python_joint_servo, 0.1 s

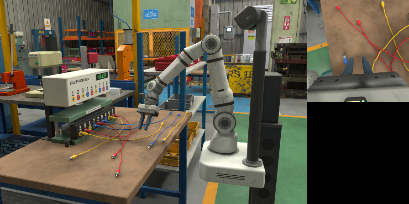R joints -3 6 129 48 44 -105, 463 138 946, 15 52 -84, 96 -29 0, 26. Torso joints 402. Base. Camera 54 1419 1381, 26 -94 -22, -96 -26 -1
arm.servo_j([-0.058, 0.105, 2.244, 0.830, 0.768, -1.828])
arm.gripper.move(0.026)
torso.move(0.402)
base.move(0.000, 0.000, 0.000)

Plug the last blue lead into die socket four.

arm.servo_j([-0.081, 0.092, 2.281, 0.819, 0.812, -1.934])
